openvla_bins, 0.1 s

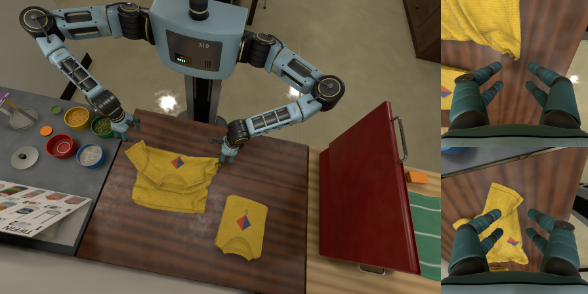R -387 -61 910, -1 39 92, 36 -86 37, 40, tips 19 -28 131, 19 28 131, -19 28 131, -19 -28 131. L 20 28 918, -19 36 91, 10 -92 38, 40, tips 18 28 131, 19 -28 131, -19 -28 131, -19 28 131. Base. Camera 1783, 10 -38 -92

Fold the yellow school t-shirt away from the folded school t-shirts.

127 135 129 129 131 135 78 128 125 129 128 133 130 128 133 130 128 123 130 125 133 130 130 125 115 78 128 131 129 128 123 130 128 123 130 128 133 130 128 128 128
